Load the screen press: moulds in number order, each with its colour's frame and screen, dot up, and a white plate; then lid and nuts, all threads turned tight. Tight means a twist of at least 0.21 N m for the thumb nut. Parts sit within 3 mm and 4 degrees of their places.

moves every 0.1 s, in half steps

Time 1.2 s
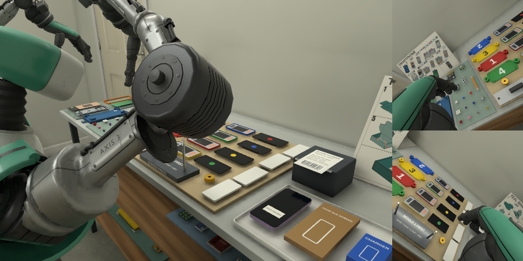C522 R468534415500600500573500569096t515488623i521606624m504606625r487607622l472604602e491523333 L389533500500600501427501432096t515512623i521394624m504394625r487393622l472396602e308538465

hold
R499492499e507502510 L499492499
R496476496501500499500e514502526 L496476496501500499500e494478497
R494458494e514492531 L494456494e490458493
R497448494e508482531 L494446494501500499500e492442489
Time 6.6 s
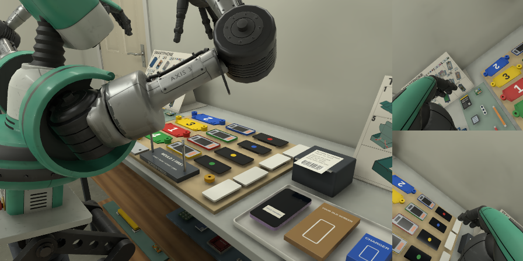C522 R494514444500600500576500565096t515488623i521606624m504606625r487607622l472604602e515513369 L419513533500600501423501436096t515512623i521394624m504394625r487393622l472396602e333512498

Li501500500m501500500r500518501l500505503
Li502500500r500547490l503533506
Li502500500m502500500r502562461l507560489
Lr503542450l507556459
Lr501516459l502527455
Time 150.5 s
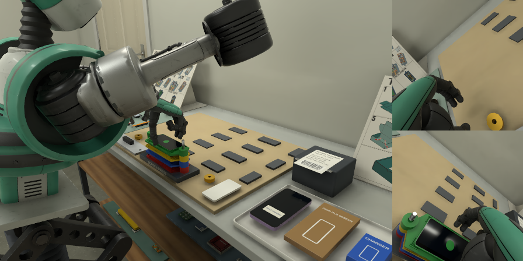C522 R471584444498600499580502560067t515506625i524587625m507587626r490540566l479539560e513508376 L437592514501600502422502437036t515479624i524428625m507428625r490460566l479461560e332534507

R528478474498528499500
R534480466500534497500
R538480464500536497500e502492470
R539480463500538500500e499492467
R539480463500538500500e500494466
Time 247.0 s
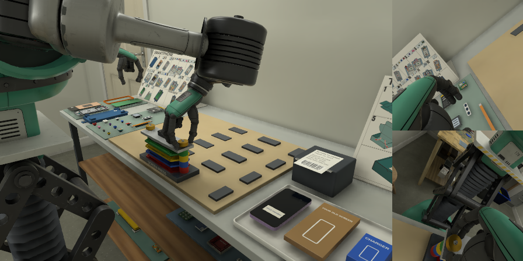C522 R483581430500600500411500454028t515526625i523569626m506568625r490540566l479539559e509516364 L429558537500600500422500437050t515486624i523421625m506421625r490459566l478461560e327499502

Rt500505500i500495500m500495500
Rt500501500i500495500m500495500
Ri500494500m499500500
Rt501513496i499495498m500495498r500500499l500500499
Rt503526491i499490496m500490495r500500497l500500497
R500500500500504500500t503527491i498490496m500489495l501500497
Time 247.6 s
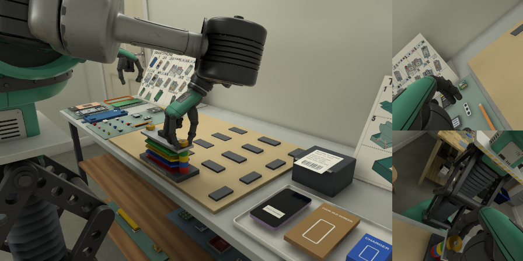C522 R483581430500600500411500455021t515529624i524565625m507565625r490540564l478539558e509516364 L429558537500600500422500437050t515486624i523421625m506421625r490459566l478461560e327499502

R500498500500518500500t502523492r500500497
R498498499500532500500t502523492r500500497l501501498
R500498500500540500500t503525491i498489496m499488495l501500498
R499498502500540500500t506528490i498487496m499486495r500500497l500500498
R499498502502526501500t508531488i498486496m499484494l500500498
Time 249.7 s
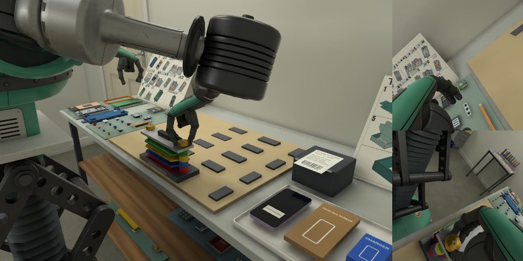C522 R484581431500600501407499536014t510532623i523566625m505558622r490543556l478542551e508515344 L429558537500600500422500437050t515486624i523421625m506421625r490459566l478461560e327499502

R497500495500494500500i498481493m500495498
hold
Rt515528487i497479492m500498499
R495500490499500502500
hold
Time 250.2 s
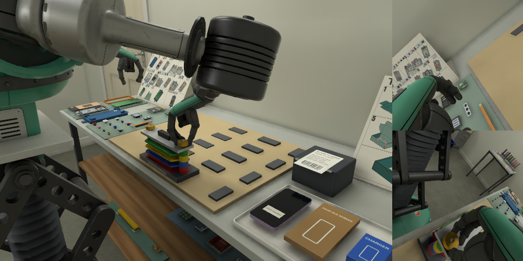C522 R484581432499600501406499534013t513533623i524566625m505556622r490543556l478542551e508516344 L429558537500600500422500437050t515486624i523421625m506421625r490459566l478461560e327499502

hold
R498498496500500500500
hold
Rt514528487m501500500
R497498495t513527488m500496498
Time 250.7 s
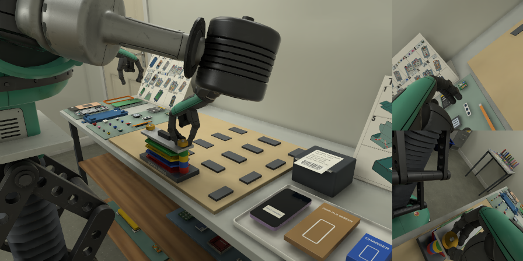C522 R484581432499600502406499535012t515534623i524566625m506555621r490543556l478542551e508516344 L429558537500600500422500437050t515486624i523421625m506421625r490459566l478461560e327499502

R495498493498498499500t510519493i497485495m500497499
R493498489498490499500t503506499i499496499m500499500
R492498488497482500500t499500500i500501500m500503501
R492498488499480502500t500499500i501501500m500504501
R493498486499478502500t501499499i501502500m500505501
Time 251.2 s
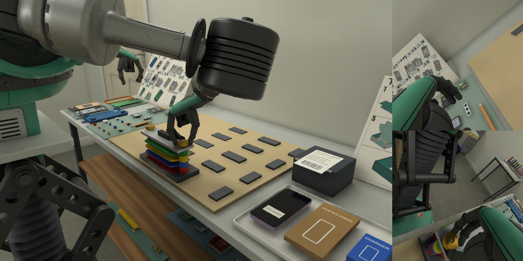C522 R484581432499600502403499524016t513530624i524568626m505554621r490543556l478542551e509516346 L429558537500600500422500437050t515486624i523421625m506421625r490459566l478461560e327499502

R493500481499470502500t502499499i500502500m500505501
R489500475497460500500t501493500i500505500m500511502r500499502l500499501
R488500477497444500500t501491501i500507500m501517504r500497503l500498504
R493502481497430500500i499506499m501521506r500498507l501497504e502500557
R498502487499422502500i499502500m502519505l501499505e500498565
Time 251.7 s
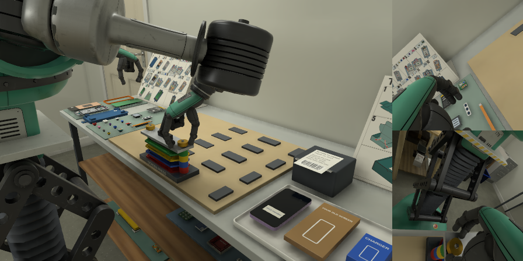C522 R482581428499600500403499477039t515521624i524577625m506573625r490541561l478539555e509517355 L429558537500600500422500437050t515486624i523421625m506421625r490459566l478461560e328499502

R500498497499430502500i500497500m501504501r500500503e498498561
R499500502499458502500i500495500m500497500r500500502l501500503
R500500503498484499500m500495499r500500502
Ri500498500m500497500r500500502l500500502
R500498497500500500500t500501500i500499500r500500502
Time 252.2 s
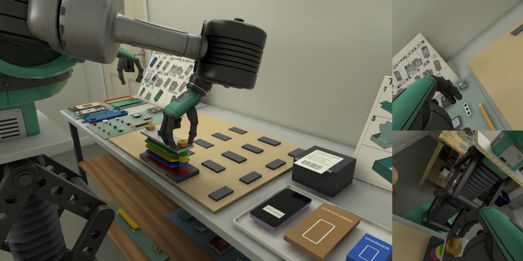C522 R482581428499600500412499453037t515521624i524572625m506572625r490541565l479539559e509517363 L429558537500600500422500437050t515486624i523421625m506421625r490459566l478461560e328499502

R501500498t500503500i500497500m500497500l500500501
R503500503t500504500i500495500m500495500
R505500507t500499500i500495500m500495500
R503500505i500495500m500495500
R500500503i500495500m500495500
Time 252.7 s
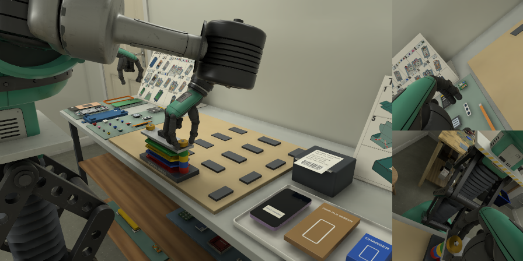C522 R483581429498600500412499453030t515521624i524566625m506566626r490541566l478539559e509517364 L429558537500600500422500437050t515486624i523421625m506421625r490459566l478461560e327499502

Ri500495500m500495500
Ri500497500m500500499
Rt500509499i499496499m500496498r500500499l501500499
Rt501521495i499492497m500491496r500500497l501500498
Rt503530490i498486494m499486494l501500497
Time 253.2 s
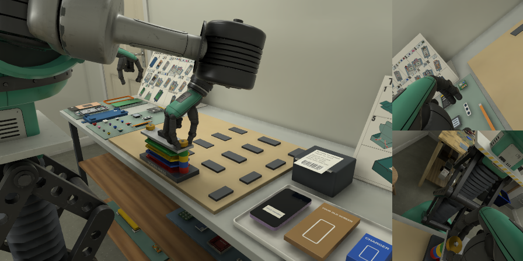C522 R483581429499600500412499453022t515527624i524562625m507564625r490541564l479539558e509517364 L429558537500600500422500437050t515486624i523421625m506421625r490459566l478461560e327499502

R502500501500504500500t503528489i498486494m499485493r500500497
R502498501500520500500t503529490i497484495m499483493r500500497l501500497
R500498500500534500500t503528490i497484495
R500498500500542500500r500500497l500500498
R500500503498540499500l500500498
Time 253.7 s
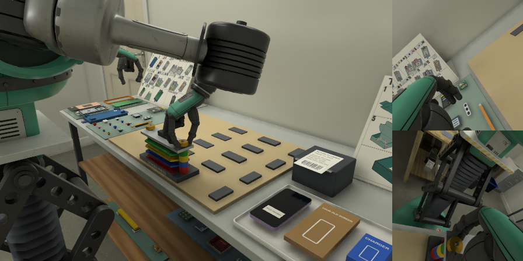C522 R483581429498600500403498475020t511527623i524561625m506564625r490540560l479539554e509517359 L429557537500600500422500437050t515486624i523421625m506421625r490459566l478461560e327499502

R500500503500524500500t508529489i498486494m499482492r500501497l500501498
R500500503501510498500
hold
Rt511529489r500501498l500501499
R500498503500502500500
R500498503500512500500
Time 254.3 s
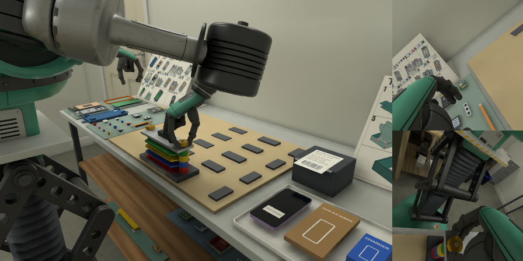C522 R483581429499600500402499482019t511528623i525560625m506563625r490542557l478541552e509517356 L429558537500600500422500437050t515486624i523421625m506421625r490459566l478461560e327499502

R500498503500520500500t511528490i496486495r499501499l500501499e502494486
R500498503500524500500
R500500503500524500500t513528489i495485494
R499500504500520500500
R499500502500500500500t515529489
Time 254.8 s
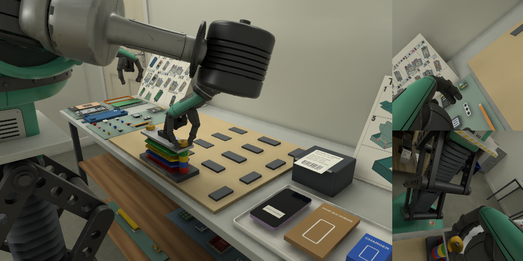C522 R483581429498600499400498499019t510528623i525560625m506563625r490543556l478542551e509517352 L429557537500600500422500437050t515486624i523421625m506421625r490459566l478461560e327499502

hold
R502500501
hold
hold
R501500496500510500500
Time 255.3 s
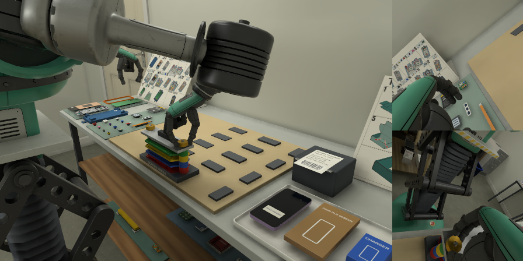C522 R483581430498600499400498496020t513527624i524562625m506561625r490543556l478542551e509517353 L429558537500600500422500437050t515486624i523421625m506421625r490459566l478461560e327499502

R501500496500518500500
R501500496500522500500
R501500496498522499500t514530488
R501500496498522499500
R501500496500522500500
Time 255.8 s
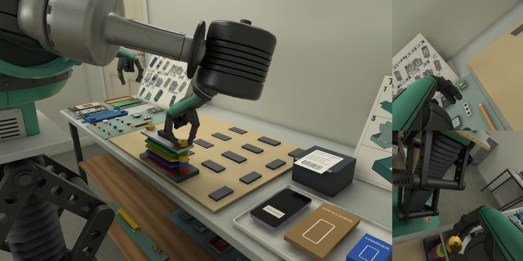C522 R483581430499600499401499512019t511527623i523562625m506562625r490543556l478542551e509517349 L429558537500600500422500437050t515486624i523421625m506421625r490459566l478461560e327499502

R501500498500496500500t517530488
hold
hold
hold
hold
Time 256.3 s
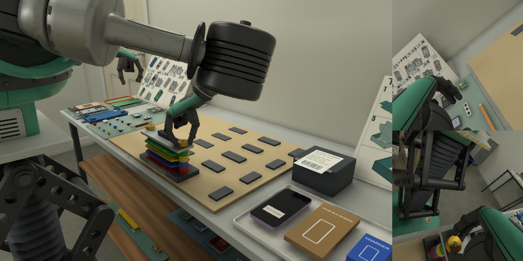C522 R483581430499600499400499509019t512527623i524562625m506561625r490543556l478542551e509517350 L429558537500600500422500437050t515486624i523421625m506421625r490459566l478461560e327499502

R501500496500510500500t517530487i497483493
R501500496500516500500
R501500496500518500500
R500500494500518500500
Rt518531487
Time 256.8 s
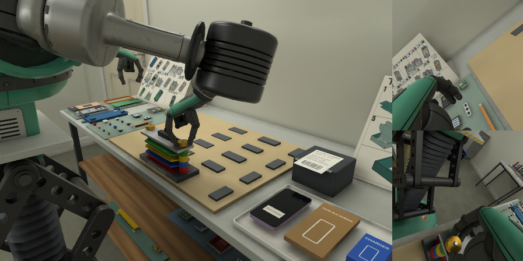C522 R483581430499600500402499520020t512527623i524562625m506561625r490543556l478542551e508517347 L429558537500600500422500437050t515486624i523421625m506421625r490459566l478461560e327499502

hold
R500500497500500500500
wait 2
R500500497
hold
R500500500500500500500
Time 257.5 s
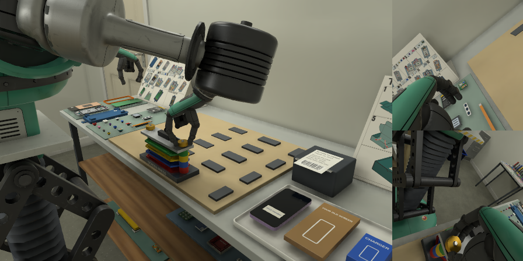C522 R483581430499600500402499519020t513527623i524562625m506561625r490543556l478542551e508517347 L429558537500600500422500437050t515486624i523421625m506421625r490459566l478461560e327499502

hold
R500500497
hold
hold
R500498494500496500500t509516496i498490497m500493497
R500498494500490500500t499500500i500499500m500500501
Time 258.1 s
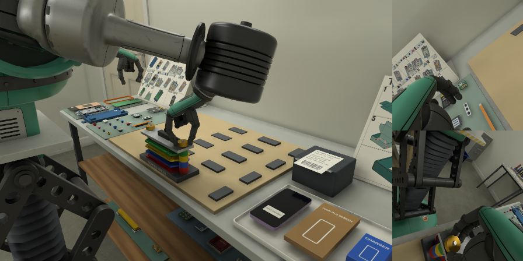C522 R483581430499600500401499515020t514526624i524563625m506560625r490543556l478542551e508517348 L429558537500600500422500437050t515486624i523421625m506421625r490459566l478461560e327499502

R500498494500486500500t500499500i500501500m500501500
R501498496500482500500t501499500i500502500m500502500
R501500496500474500500t502499499i500502499m500502499
R503500497500462500500t501498500i500503500m500502500
R501500498500436500500t501494500i500507500m500509500r500500503l500499503
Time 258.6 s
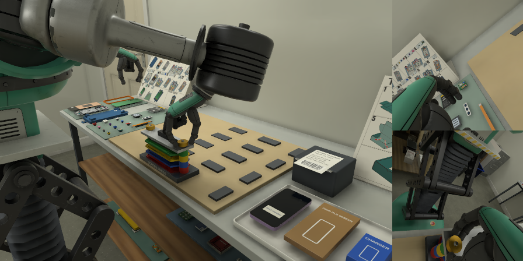C522 R483581429499600500401499488028t514523623i524566625m506565625r490543556l478542551e509518353 L429558537500600500422500437050t515486624i523421625m506421625r490459566l478461560e328499502

R500498500499416502500t501497501m500510500r500499504e499496575
R499498502497438500500t501499501m501508500r500498507l501498506
Rm501502500l501499503
R498498499500496500500m500499500r500501503l500500503
Rt500501500m500498500r500500502l500500502
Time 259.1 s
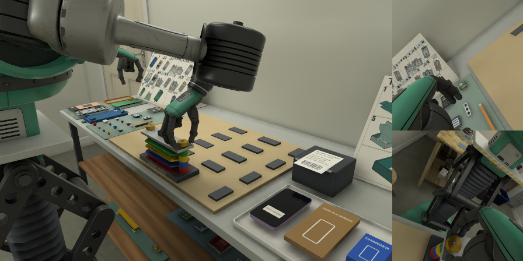C522 R483581429499600499411498454037t515521625i524572625m506573625r490541563l478540557e508518364 L429558537500600500422500437050t515486624i523421625m506421625r490459566l478461560e327499502

R501500498r500500502
Rt500504500i500498500m500498500r500499502l501499502
R500502503t500505500i500496500m500495500
R500502503t500505500i500496500
Rt500505500i500496500m500495500
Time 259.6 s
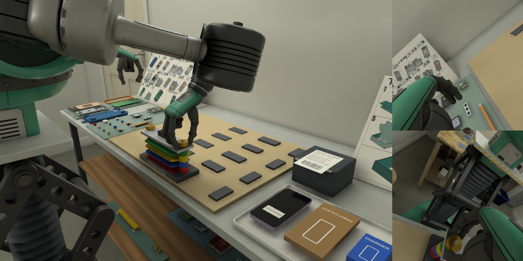C522 R483581430499600499411498454027t515526625i524568625m506568625r490540566l479539559e508518364 L429558537500600500422500437050t515486624i523421625m506421625r490459566l478461560e327499502

Rt500505500i500496500m500495500
Rt500499500i500496500m500495500
Rt500502499i499500500m500499500
Rt501514496i499495499m500495498r500500499l500500499
R500500500500504500500t503527491i499490497m499490495r500500497l501500497
R500500500500518500500t504534487i498485495m499485493
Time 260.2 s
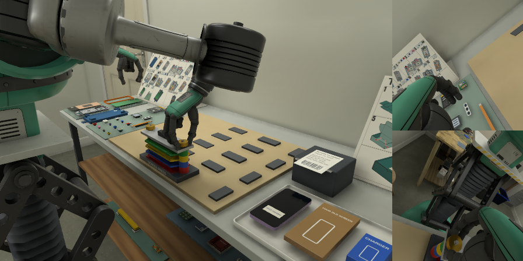C522 R483581430499600499410498457021t515529624i524565625m506565625r490540564l479539557e508518364 L429558537500600500422500437050t515486624i523421625m506421625r490459566l478461560e327499502

R500500500500532500500t503532487r500500497l501501497
R498498499500540500500i498485495m500484493r500500497l501501497
R497498500498540499500
R499500502498526499500t507531487m499484493r500501497l500500498
hold
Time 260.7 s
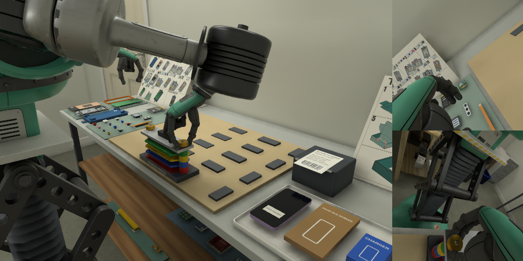C522 R483581429499600498401499484019t510530624i526563625m506565625r490541559l479540554e509518357 L429558537500600500422500437050t515486624i523421625m506421625r490459566l478461560e327499502

Rt510531488r500501497l500500498
hold
R499498502503502500500
R499498502501510498500t511531487i496486495r500501498l500501499
R499500502500520500500
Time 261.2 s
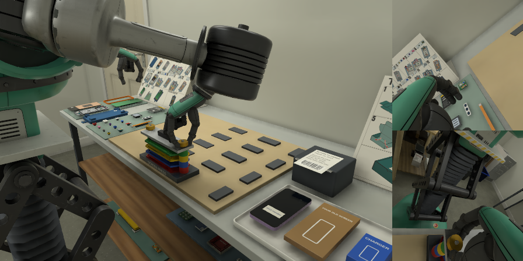C522 R483581429499600499401499489019t510530624i526563625m505565625r490542556l478540551e509518356 L429558537500600500422500437050t515486624i523421625m506421625r490459566l478461560e327499502

R497500503500524500500
R497498503500524500500t513531487r500501499l500501500
R497498503500520500500
R499500502500514500500t515531487i496484494l500501500
R498500499501510498500
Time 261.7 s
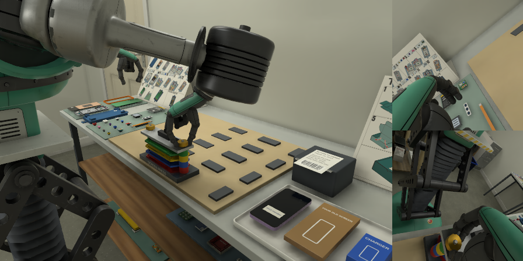C522 R483581430499600499400499505018t511530624i525564625m506562624r490543556l478542551e508519352 L429558537500600500422500437050t515486624i523421625m506421625r490459566l478461560e327499502

R500500497501508498500e502492491
R500500497500508500500i496483494m500489495
R500500497500510500500
R500500497498516499500
R500500497498522499500t515532487
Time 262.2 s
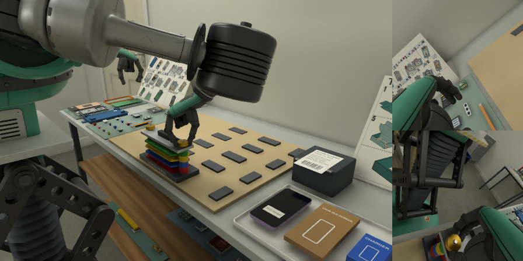C522 R483581430499600499401499515018t511530624i525564625m506562624r490543556l478542551e509517349 L429558537500600500422500437050t515486624i523421625m506421625r490459566l478461560e327499502

R500500497500516500500
hold
R500500494
Rt516531486i496482493
R500500494500502500500
R498500493498510499500
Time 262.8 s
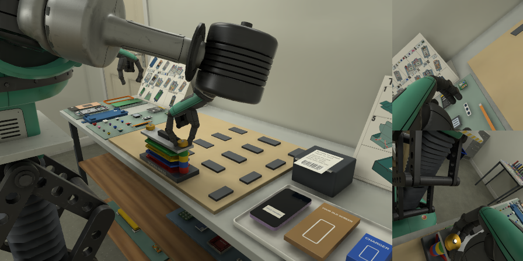C522 R483581430499600500402499521017t511531624i525565625m506562624r490543556l478542551e508517347 L429558537500600500422500437050t515486624i523421625m506421625r490459566l478461560e327499502

R498500490498518499500t517531486i496481492
R496500489499520502500
R498500490499520502500
R498500490498522499500t519531486i496480493m500490496
R498500490498522499500
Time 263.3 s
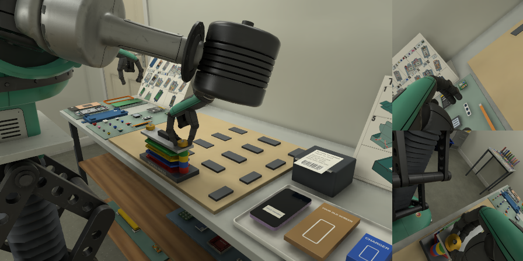C522 R483581430499600499407500538017t509532623i524565625m506561624r490543556l478542551e508517343 L429558537500600500422500437050t515486624i523421625m506421625r490459566l478461560e327499502

R498500490500516500500
R498500490499510502500
R496502489497508500500t518528487i498478492m500495498
R495502488497508500500
R493502486498508499500
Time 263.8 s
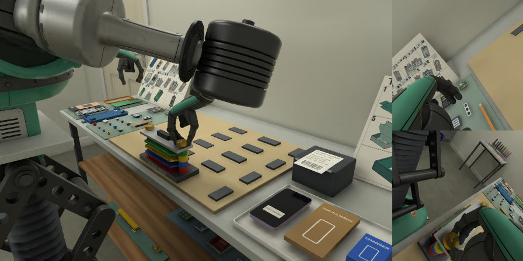C522 R484581431499600500411499546013t512534623i523566625m506557623r490543556l478542551e507517341 L429558538500600500422500437050t515486624i523421625m506421625r490459566l478461560e327499502

R495502488500506500500
R496502486499504502500
hold
R495502488i497477491m500497499
hold
R498498496500500500500
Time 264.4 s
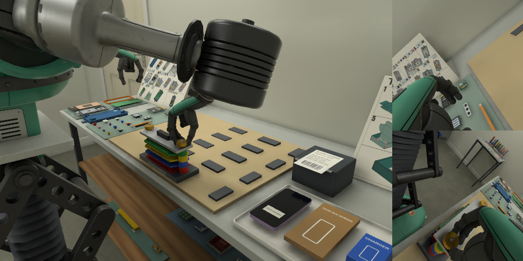C522 R484581431499600500413499548013t513534623i523566625m506557623r490543556l478542551e507517340 L429558537500600500422500437050t515486624i523421625m506421625r490459566l478461560e327499502

hold
hold
Rm500499500
Rt511524490i497480493m499500500
R493498486497494500500t506510497i499491498m500501500
R491500482497488500500t501500500i500501500
